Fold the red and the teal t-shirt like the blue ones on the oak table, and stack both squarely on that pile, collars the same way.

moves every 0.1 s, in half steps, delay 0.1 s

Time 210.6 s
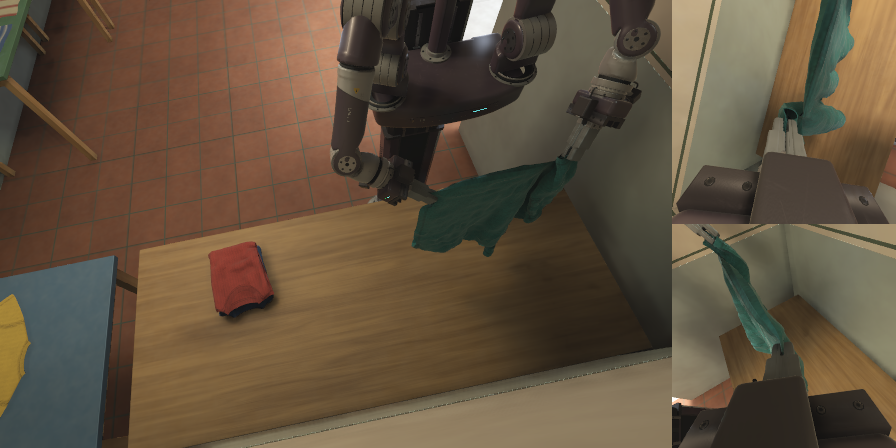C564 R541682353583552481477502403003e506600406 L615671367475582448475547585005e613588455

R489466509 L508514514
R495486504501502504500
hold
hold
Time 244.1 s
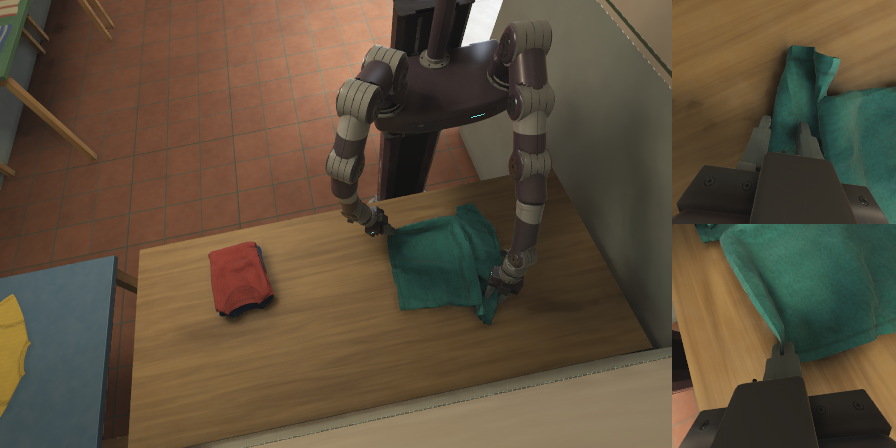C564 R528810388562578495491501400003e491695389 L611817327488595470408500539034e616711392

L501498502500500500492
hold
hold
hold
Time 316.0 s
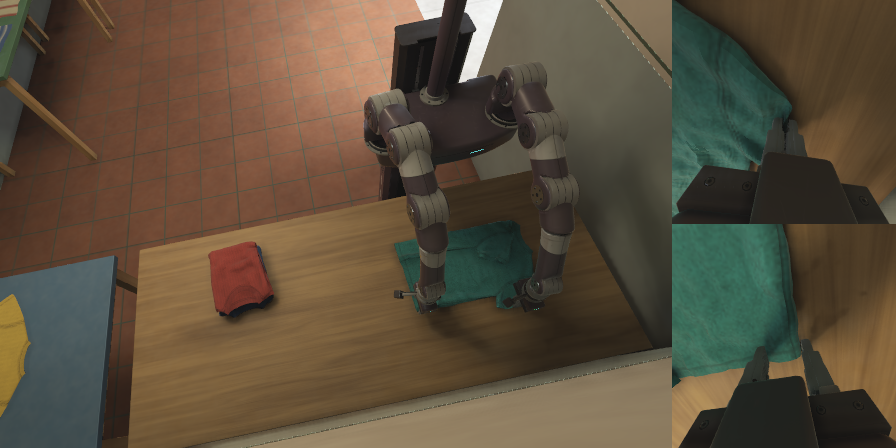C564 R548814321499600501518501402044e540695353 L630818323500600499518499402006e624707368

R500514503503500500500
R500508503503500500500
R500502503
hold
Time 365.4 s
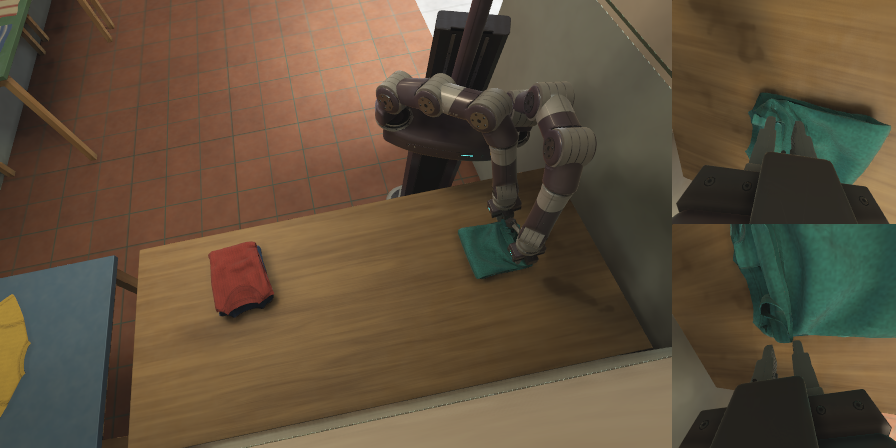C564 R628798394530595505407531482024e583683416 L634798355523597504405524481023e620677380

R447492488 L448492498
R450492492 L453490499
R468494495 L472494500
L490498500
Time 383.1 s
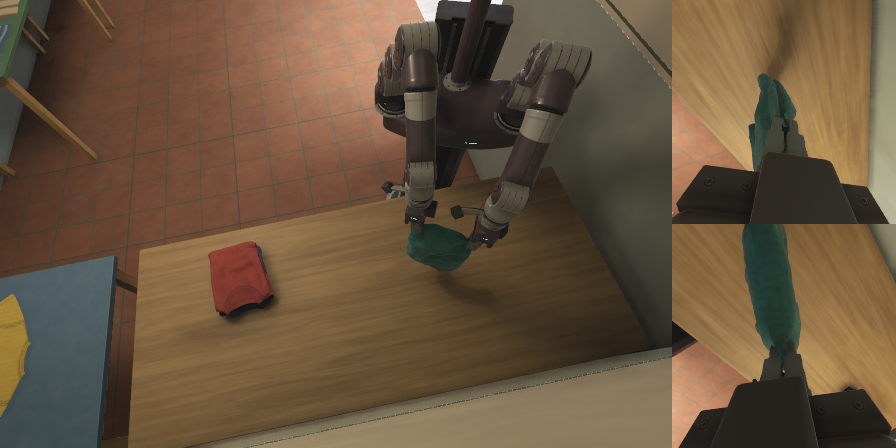C564 R536735356506599485468488406008e533634419 L573736344489599491468488406007e603637400

R470496485495486504500 L478498505
R490498498 L493498503498496501500
hold
hold
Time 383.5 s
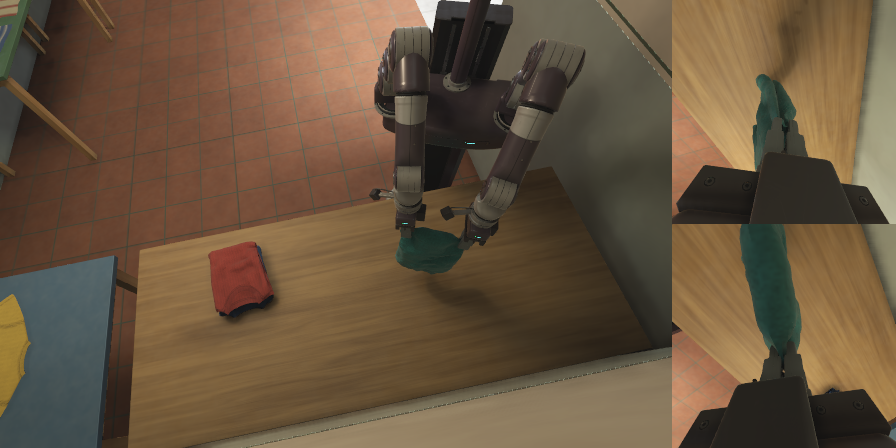C564 R531735353506598483476485404008e529635417 L569736344489599487476485404007e601637402

hold
hold
R501498502 L501498502
hold
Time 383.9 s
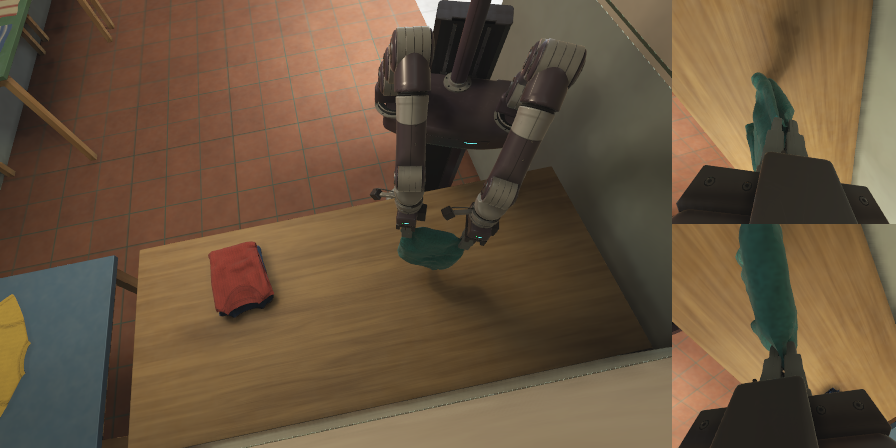C564 R531735353505598483476485404008e530635417 L569736344489599488476485404007e601637402

hold
hold
hold
L501498502
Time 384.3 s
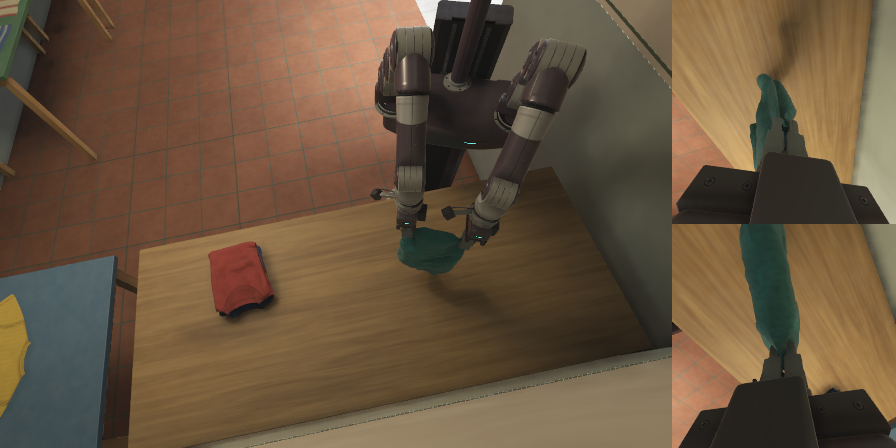C564 R531735353506598483476485404008e530635417 L570736344489599488476485404007e601637402

hold
hold
hold
hold
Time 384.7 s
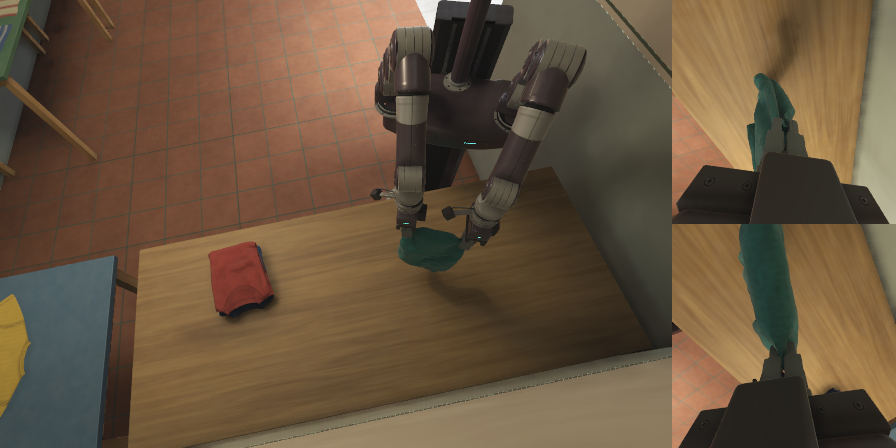C564 R531735353506598483476485404008e530635417 L570736344489599488476485404007e601637402

hold
hold
hold
hold
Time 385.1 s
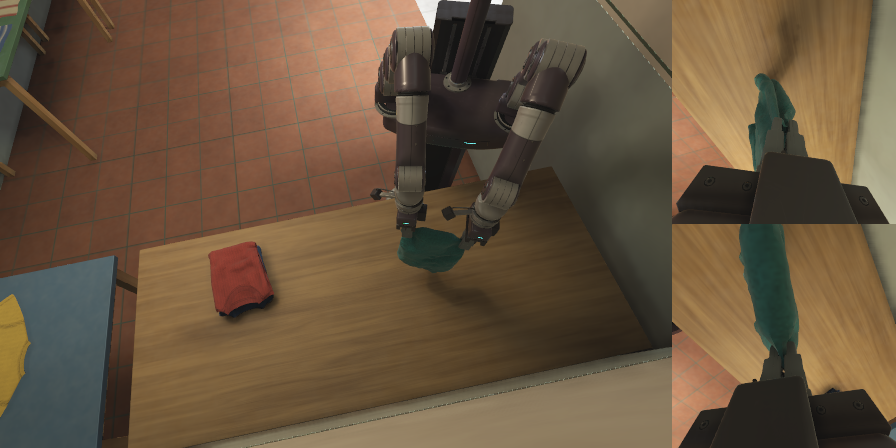C564 R531735353506598483476485404008e530635417 L570736344489599488476485404007e601637402

hold
hold
hold
hold
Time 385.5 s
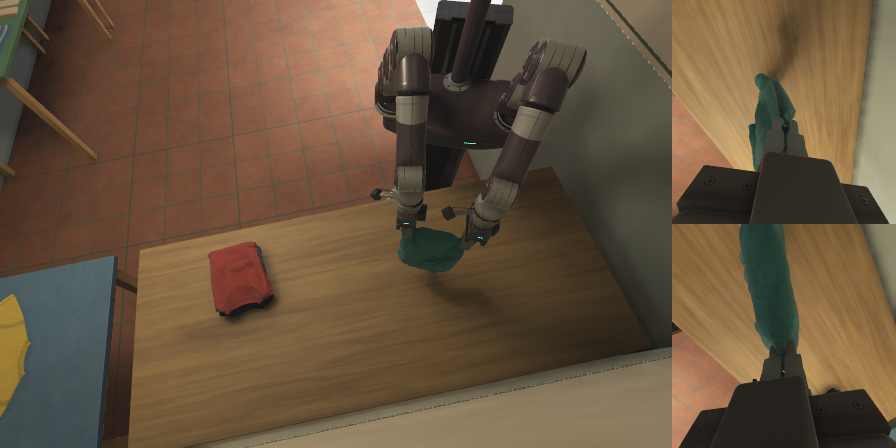C564 R531735353506598483476485404008e530635417 L570736344489599488476485404007e601637402

hold
hold
hold
hold
hold
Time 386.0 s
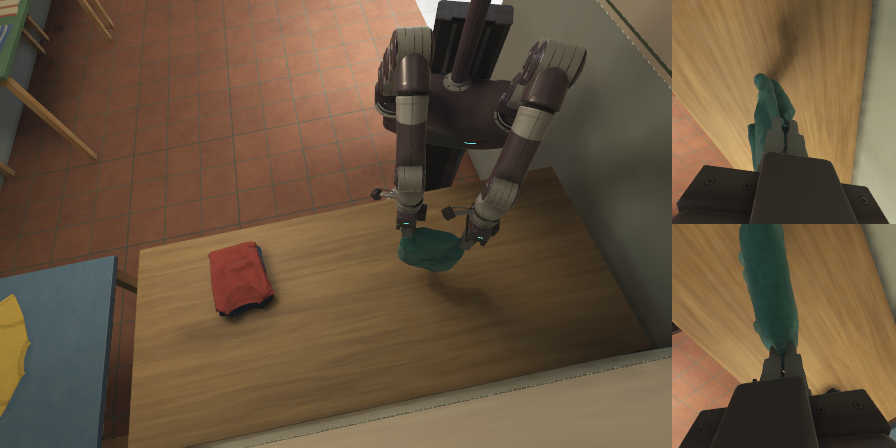C564 R531735353506598483476485404008e530635417 L570736344489599488476485404007e601637402

B500497501
B501492503
B501486505
R495498504499498498500 B501481506
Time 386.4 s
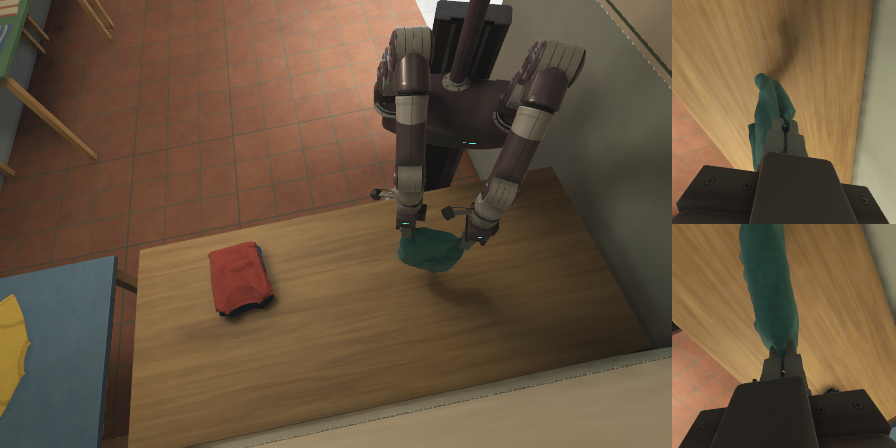C564 R530735353505598483477485404008e528635417 L569736344488599488477485404007e600637402

R495498504 B501476508
B502471510
B503466512
B503463513
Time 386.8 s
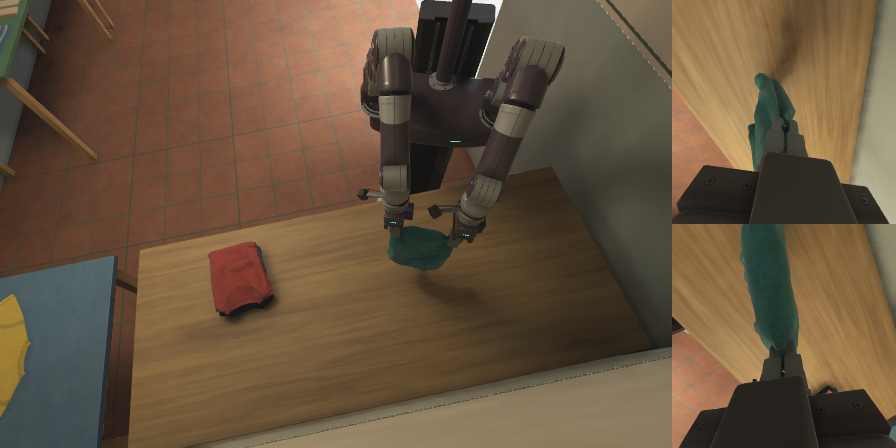C564 R523735354506598483479485403008e519635418 L562736346489599487479485403007e591637404

B503459514
B503454516
B504449518
B504446519
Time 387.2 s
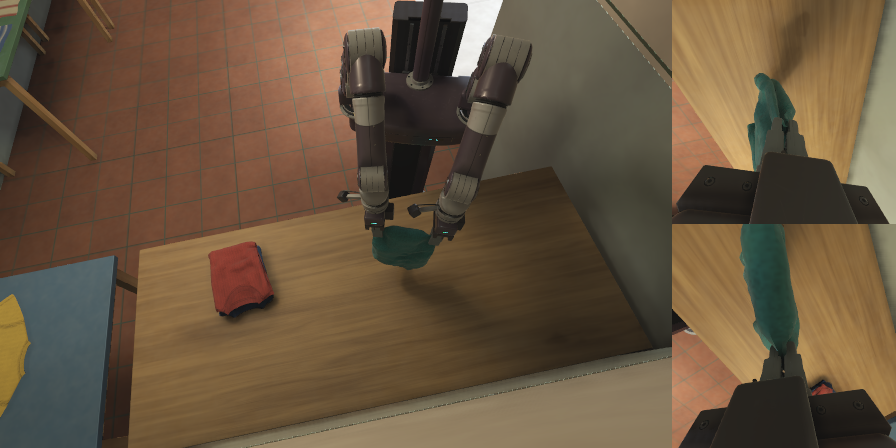C564 R511735354507598484484485402008e504635418 L550736348489599487483485403007e576637408

B504443520
B504440521
B505438521
B506435522
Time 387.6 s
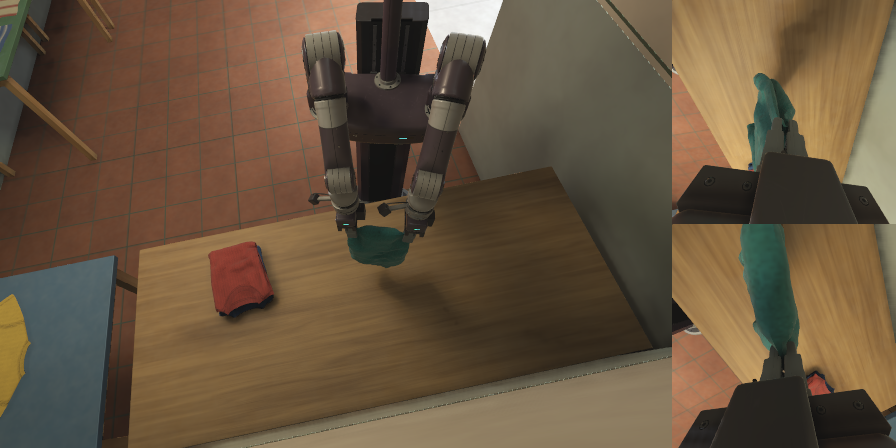C564 R490735354508598484491485402008e482635418 L529736350491599486490485402007e555637412

B506433523
B505431524
B505429525
B506428525
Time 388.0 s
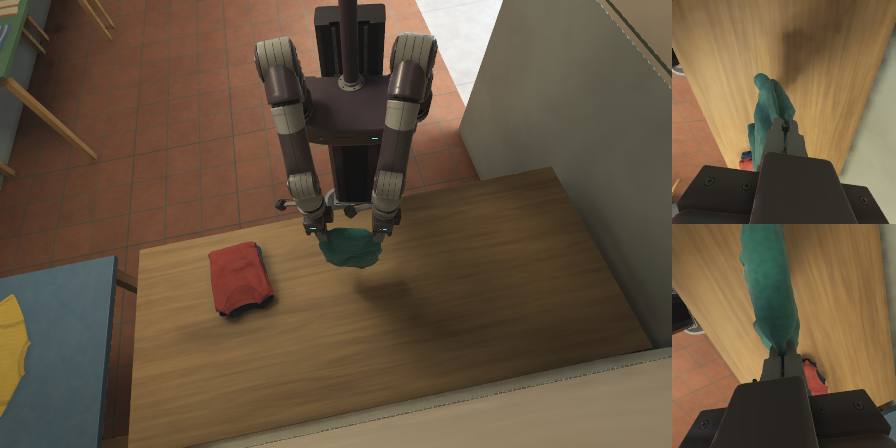C564 R469735352509598485498485401008e456635415 L508736351492599485497485401007e530637414

B506428525
B506427526
B506428525
B506428525
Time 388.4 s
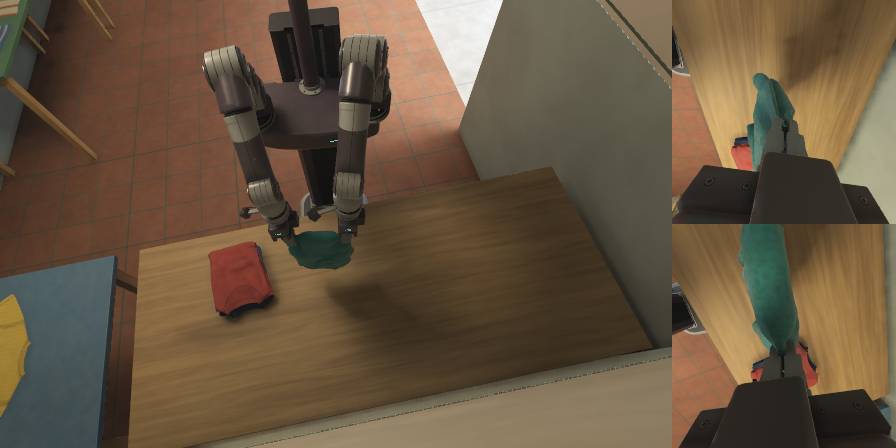C564 R446735349511598486506485401008e429635410 L485736351493599485505485401007e502637415

B506429525
B506430524
B506431524
B505433523
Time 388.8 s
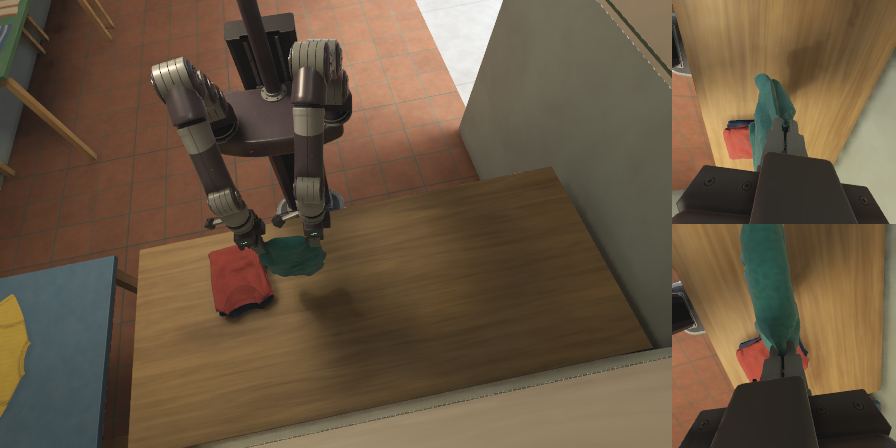C564 R427735344512598486512485402008e403635403 L466736349494599484512485402007e475637414

B505436522
B505438522
B505440521
B504443520
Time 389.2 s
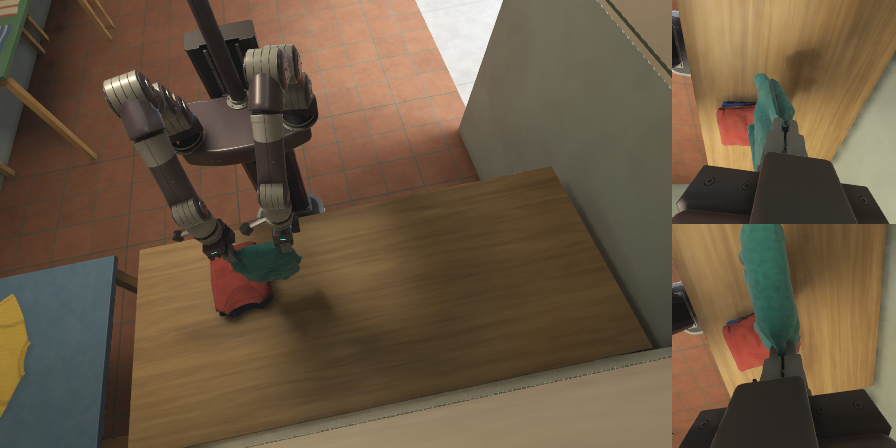C564 R405735337513598487520485403008e379635395 L444736345495599484519485403007e451637411

B504447518
B504451517
R502498503 B503455516
B503459514
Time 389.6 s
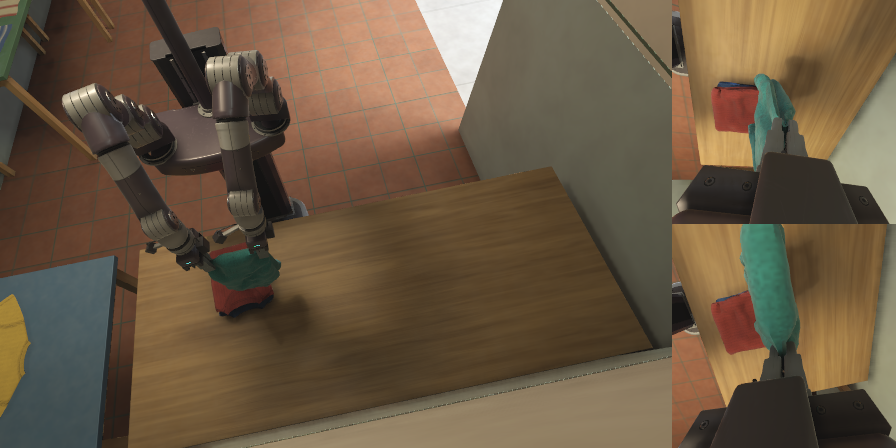C564 R390735331514598488525485404008e360635387 L428736341496599484525485404007e431637407

B503464512
B502468511
B502473510
B502478508
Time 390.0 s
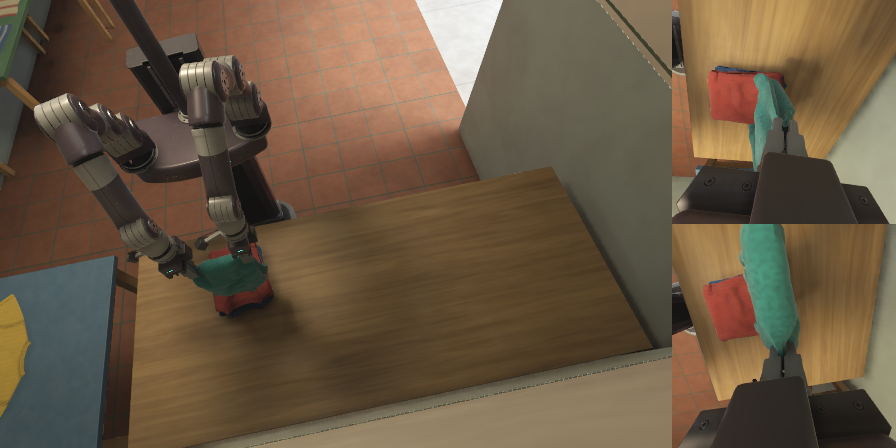C564 R380735326514598489529485405008e347635381 L418736338497599484528485405007e417637404

B501483506
B500487504
B500493502
hold
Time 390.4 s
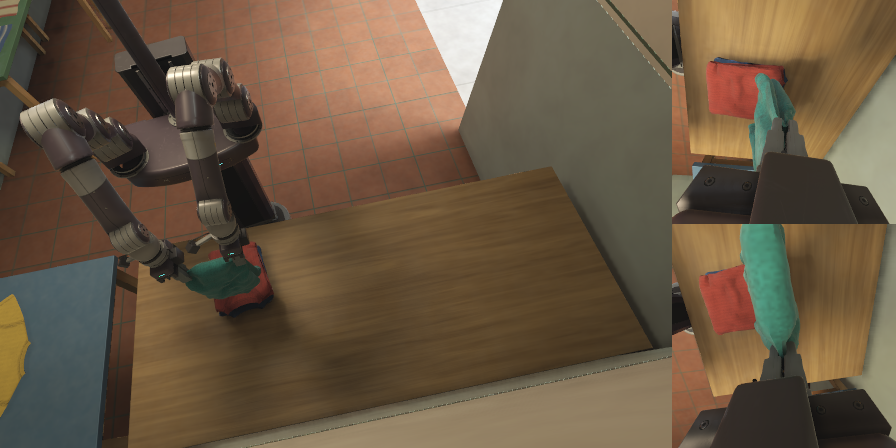C564 R376735324514598489530485406008e341635378 L413736336497599484530485406007e410637402

hold
hold
hold
hold
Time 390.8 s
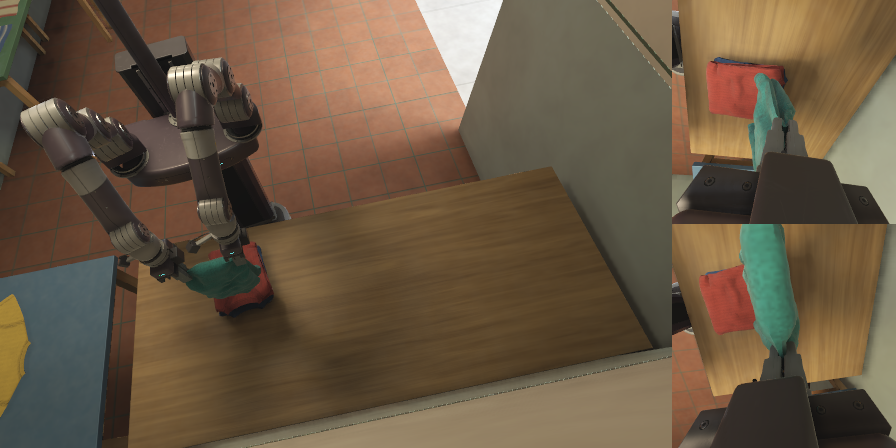C564 R376735324514598489530485406008e341635378 L414736336497599483530485406007e410637402

L497498502
hold
hold
hold
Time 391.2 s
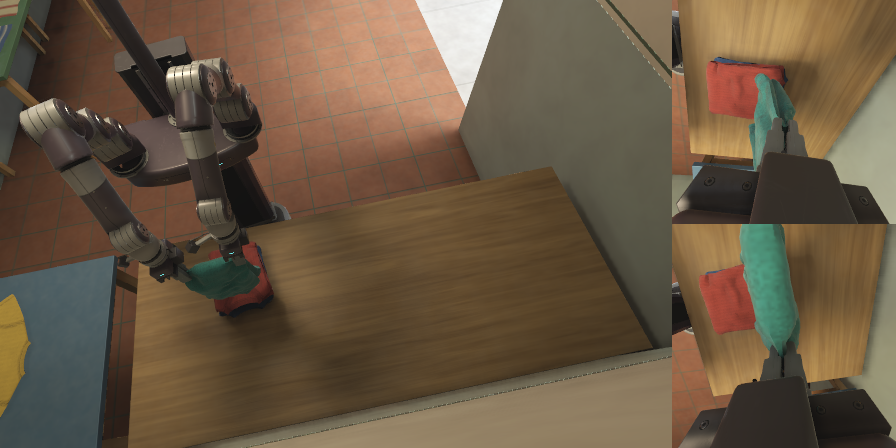C564 R376735324514598489530485406008e341635378 L413736336497599483530485406007e410637402

hold
hold
hold
R503506482497500500500 L503506482499500498500
R510514461496500501500 L510516461498498497500
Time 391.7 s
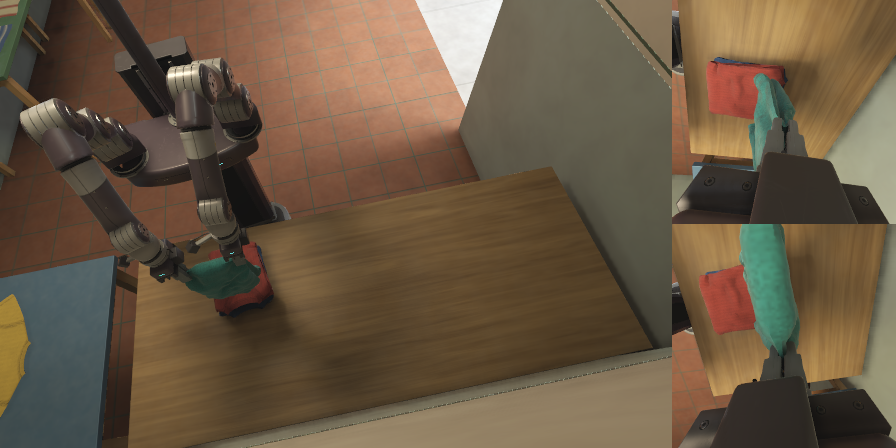C564 R376735324514598489530485406008e341635378 L413736336497599483530485406007e410637402

R512520452494500502500 L512520452495498497500
R511520450494500502500 L511518450495500497500
R509516454494500502500 L509516454495500497500
R509514457493500501500 L509516457495498497500
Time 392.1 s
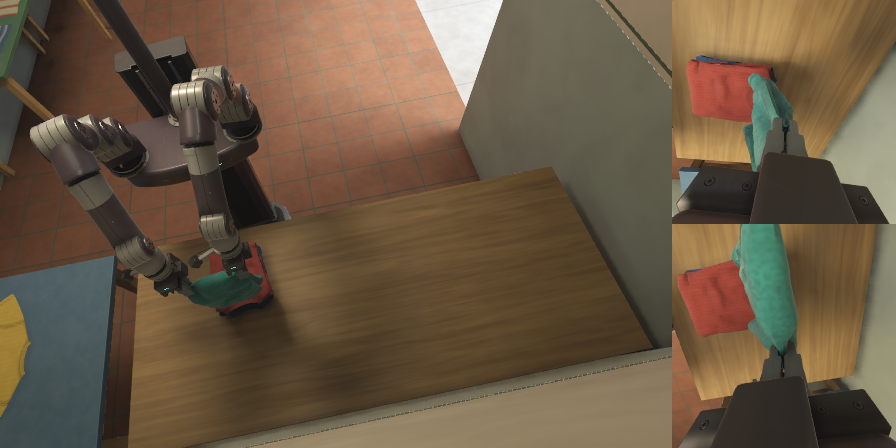C564 R378739314513598486530483406008e344641372 L416740326499598482530483406007e411643395

R512516457493500501500 L511516456495498497500
R510518458494500502500 L509516457495498497500
R506520472493500501500 L507520474495500497500
R501520492 L504522492494500499500
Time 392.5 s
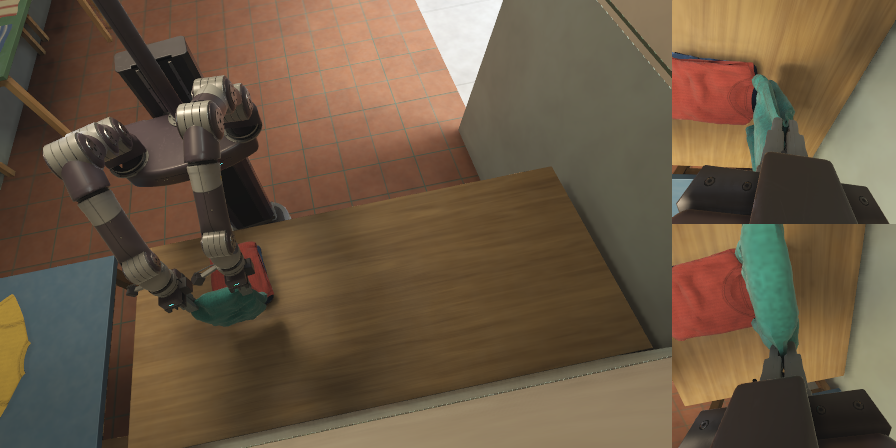C564 R380742305511598482530480407008e346649366 L418744317501598479530480407007e411651388

R500520503 L500520503
R499520506496500498500 L498520504497500500500
R498522501 L498522501496500498500
R499522498 L500522500
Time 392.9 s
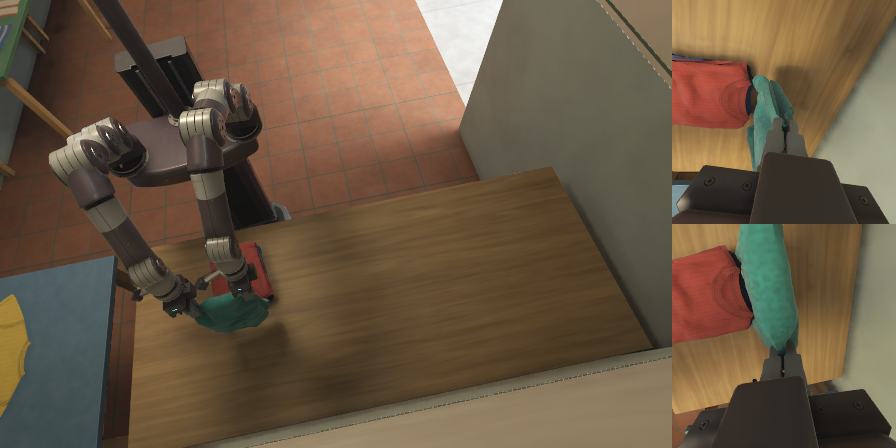C564 R381748303512597479530476408008e347651364 L418750315502597476530477407007e412653386

R500512500499500498500 L500512500
hold
hold
L498498504
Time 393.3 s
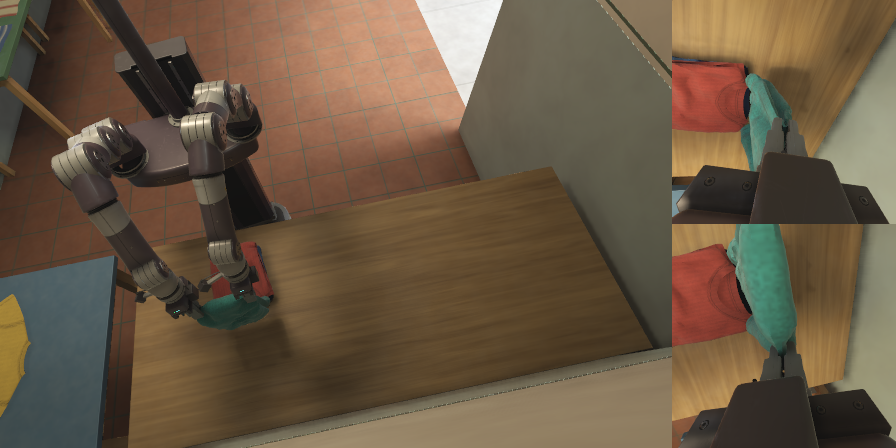C564 R381751302512597478530475408008e348652363 L418753314503597475530476408007e411655385

hold
hold
hold
hold
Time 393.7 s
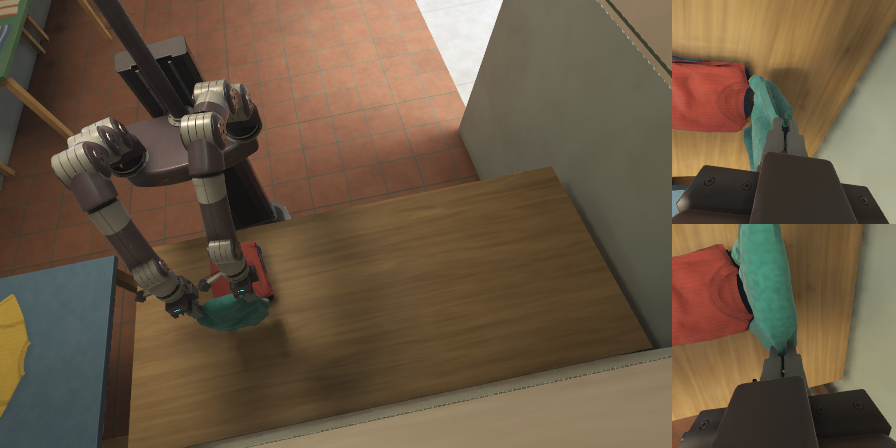C564 R381751302512597478530475408008e348652363 L418753315503597475530476408007e411655385

hold
hold
hold
hold
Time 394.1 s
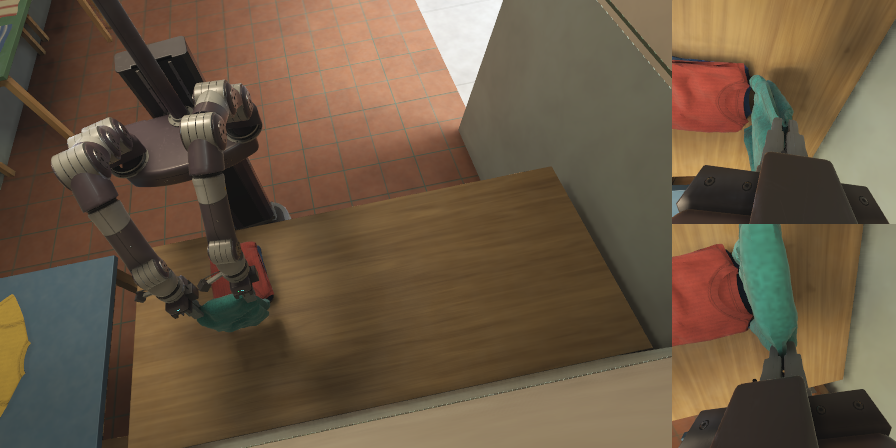C564 R381751302512597478530475408008e348652363 L418753314503597475530476408007e411655385

hold
hold
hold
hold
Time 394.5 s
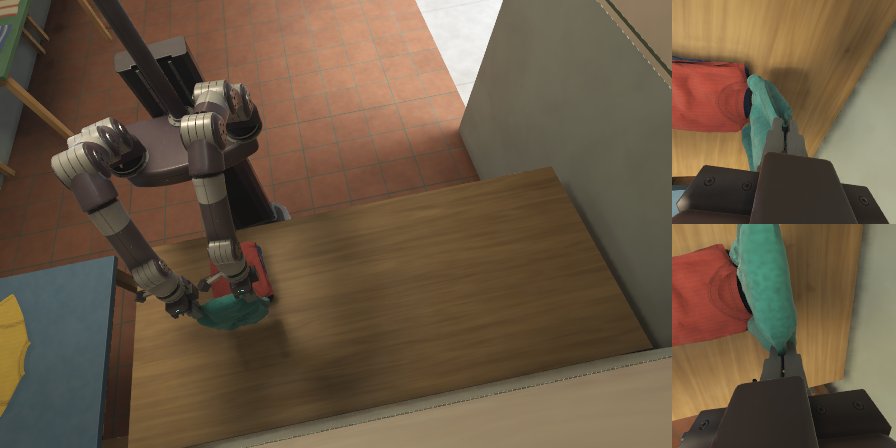C564 R381751302512597478530475408008e348652363 L418753314503597475530476408007e411655385

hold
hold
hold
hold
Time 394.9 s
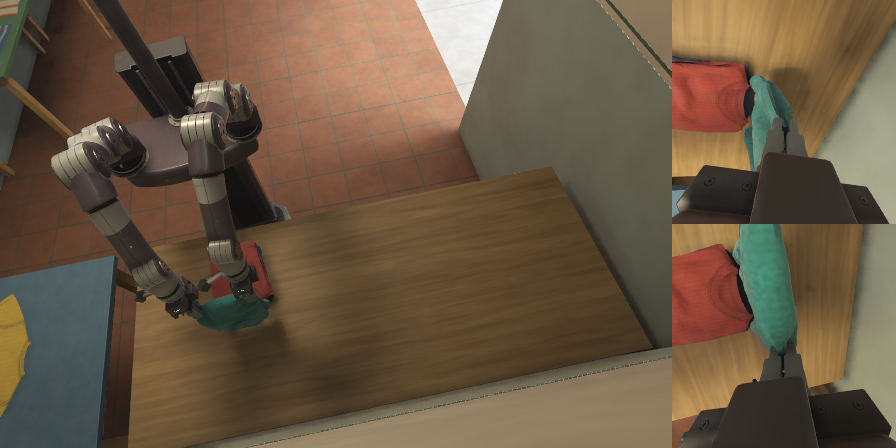C564 R381751302512597478530475408008e348652363 L418753314503597475530476408007e411655385

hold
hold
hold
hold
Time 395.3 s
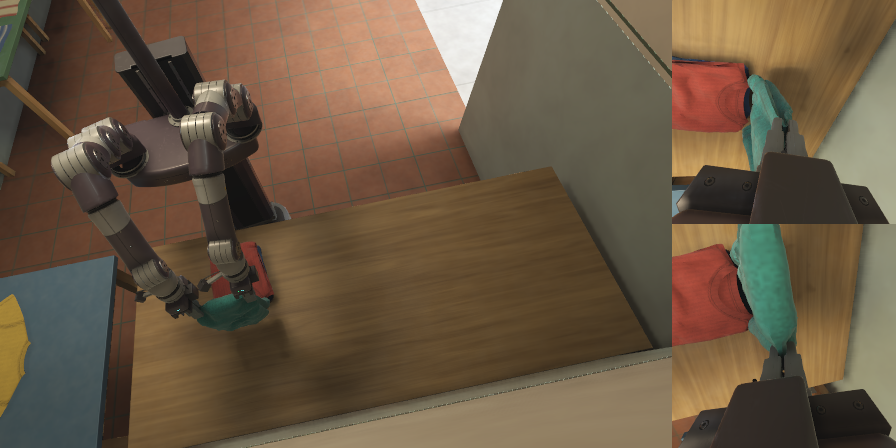C564 R381751302512597478530475408008e348652363 L418753314503597475530476408007e411655385

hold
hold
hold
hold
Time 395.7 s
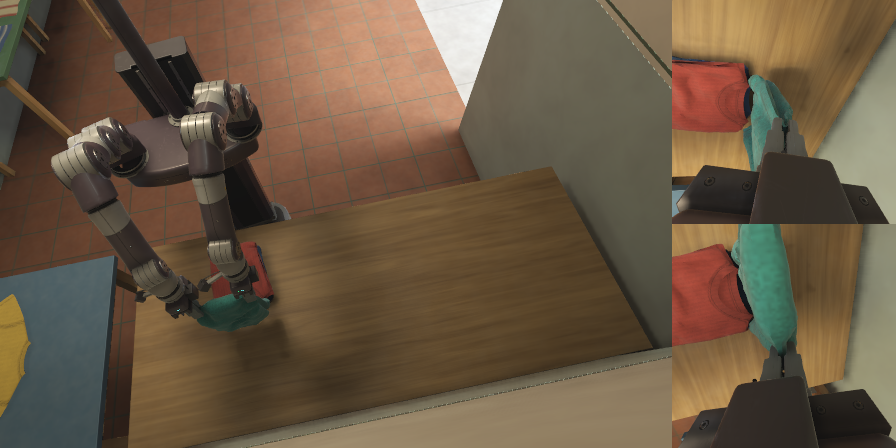C564 R381751302512597478530475408008e348652363 L418753314503597475530476408007e411655385

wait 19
R499506506 L499504506497500500500
R498514510 L499512508
R499516511 L499516511
R499516511497500500500 L499516511
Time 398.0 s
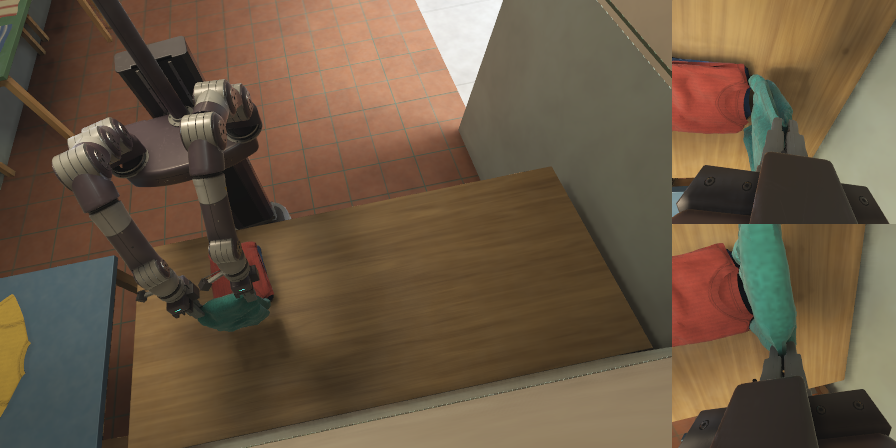C564 R381753303512597478530476408008e348653363 L418754315503597474530475408007e411655385

R499516511 L499516511
R499514511 L499516511
R494510518499498498500 L497510518497500500500
R490504526 L492504525
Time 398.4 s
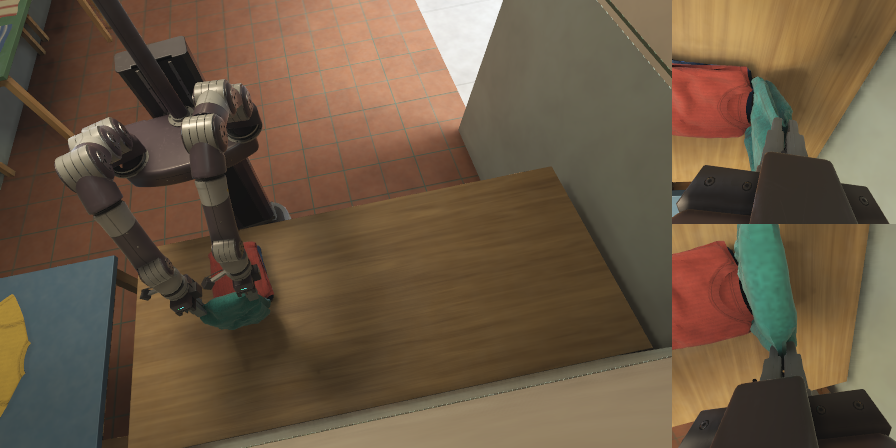C564 R381757305513597477530474408008e349654363 L418759317503597474530475408007e412656385

R490500529499500498500 L490502529
R491500527 L490502529498500501500
R491502527 L491504527498500501500
R491504527497498500500 L492502525
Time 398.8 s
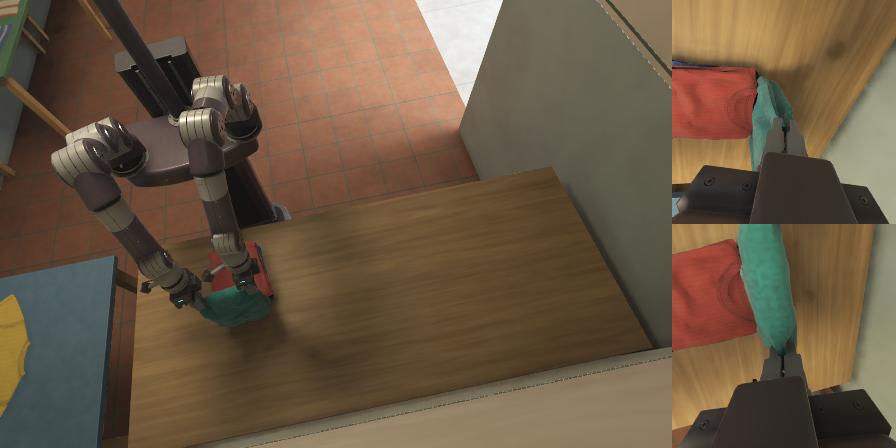C564 R379758310514596476530473408008e348651365 L417760322503596473530473408007e411654387

R490504529 L491504527497500500500
R488504530499500498500 L489506532
R488504530499500498500 L489504532497500500500
R490504529498500497500 L489504532497500500500
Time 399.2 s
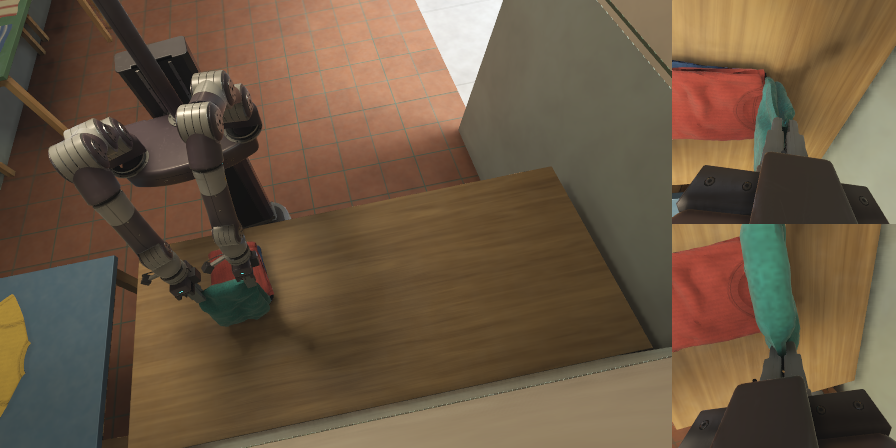C564 R377759316514596475530472409008e348648367 L415761328502596471529472409007e410651390

R491506530 L490504529
R489506532497500500500 L490506529497500500500
R488508530496500498500 L490510529496500501500
R489510532495498497500 L489512532494500502500
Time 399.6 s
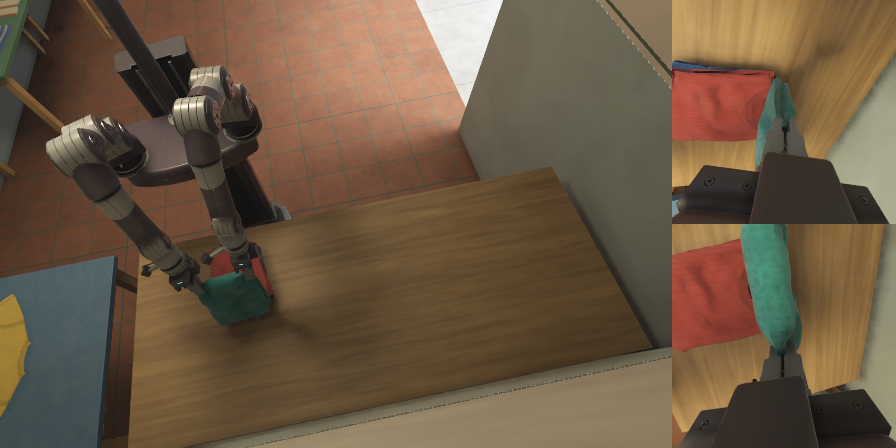C564 R375761323516595474529470409008e347647369 L412763335502595469529470409007e409649392

R489512532495498497500 L489512532493500501500
R489512532 L489514532494500499500
R489512532496500498500 L489514532494500499500
R488514530495500497500 L490512529
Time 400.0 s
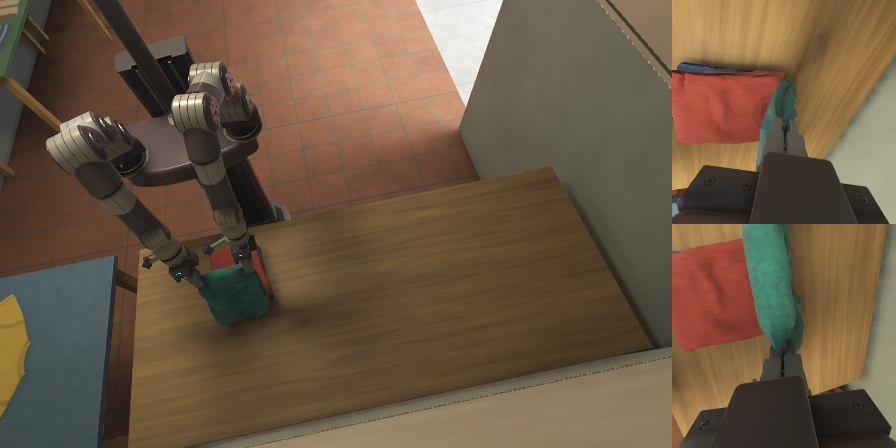C564 R373764329518594471529466411008e348646370 L410766341502594465529466411007e408649394

R494506518 L492506519497502500500
R498500507
hold
hold
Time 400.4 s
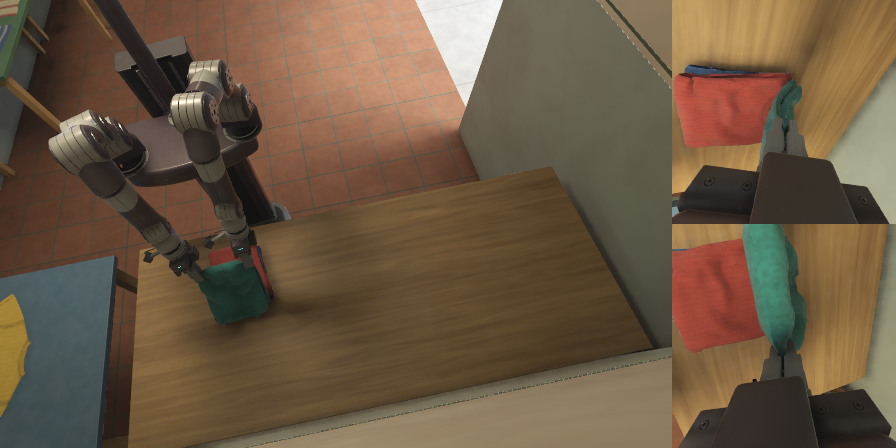C564 R371766333520593469529464411008e348647370 L409768345502593463528464411007e407649395

hold
R500498503
hold
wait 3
R496506511496500498500e502500499 L496508511496500501500e499510508
